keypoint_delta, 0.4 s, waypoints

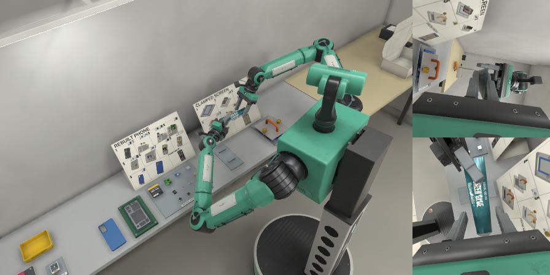R 79 1097 1264, -42 87 -26, -52 1 85, 56. L 11 1104 1227, 54 -4 84, -5 -100 -2, 10. Base. Camera 1357, -7 71 70, 100 9 0

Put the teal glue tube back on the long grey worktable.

R500510500500500501500500501 L500500500500504500500495500 B500500500
